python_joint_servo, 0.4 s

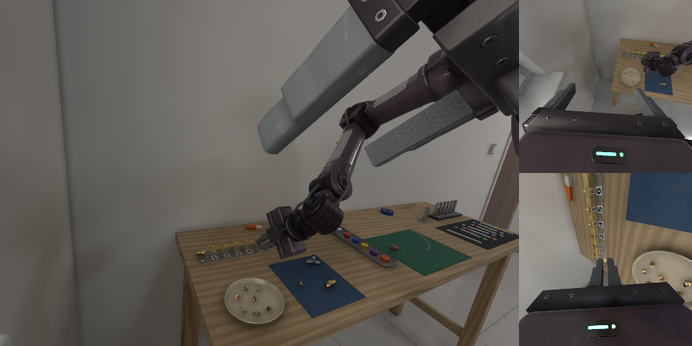R joints 11 64 -59 107 -3 -81 45, 402 -407 100, 35 -63 -69, -19 67 -72, 8. L joints 65 40 -54 114 -67 -10 -102, 495 -24 414, 30 -68 -67, -94 -32 -9, 110. Torso joints 902. Camera 601 123 425, -30 -93 -23, -95 28 11
right.servo_j([0.190, 1.114, -1.033, 1.875, -0.047, -1.416, 0.792])
right.gripper.move(0.008)
left.servo_j([1.126, 0.691, -0.941, 1.990, -1.161, -0.176, -1.784])
left.gripper.move(0.110)
torso.move(0.902)

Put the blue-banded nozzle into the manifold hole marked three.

right.servo_j([0.376, 1.258, -1.276, 1.880, -0.098, -1.223, 0.442])
right.gripper.move(0.000)
